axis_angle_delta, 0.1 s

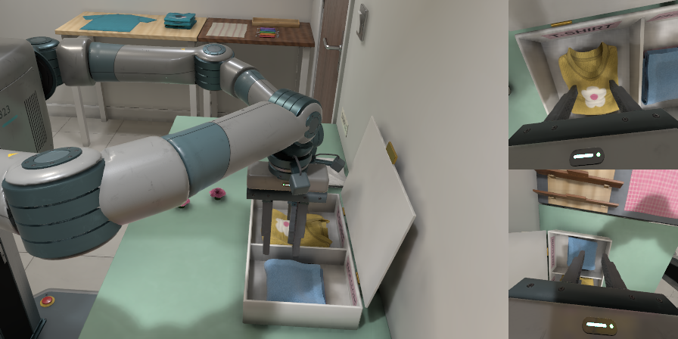R 682 -220 181, 0 0 -100, -100 0 0, 41. L 723 20 29, 0 0 -100, 0 -100 0, 79. Base. Camera 639 -818 723, -2 84 -54, 100 4 4

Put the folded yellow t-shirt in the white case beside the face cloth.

right position: 0.0 0.0 0.0
left position: 0.0 0.1 -0.2; gripper: 8.1
base: 0.0 0.0 0.0
